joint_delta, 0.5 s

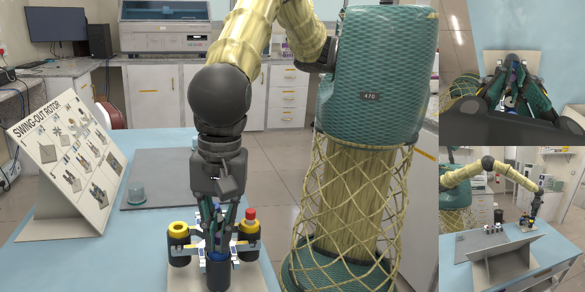R joints 118 3 11 56 -12 -63 -8, 986 -183 144, 0 0 -100, 28 -96 0, 11. Torso joints 680. Camera 1387 5 475, -84 -40 -37, -43 90 1

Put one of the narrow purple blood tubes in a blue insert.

R500500500501500500500513
